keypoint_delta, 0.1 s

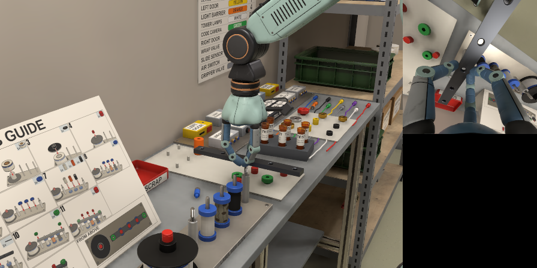R 91 420 959, 1 100 -1, -51 0 -86, 15, tips 0 -32 147, 5 5 146, -6 5 146. Base. Camera 543, 0 35 94, 100 0 0

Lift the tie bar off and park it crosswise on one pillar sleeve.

R500505500492500487508500513t500513495i487491491m514490490 B500500500
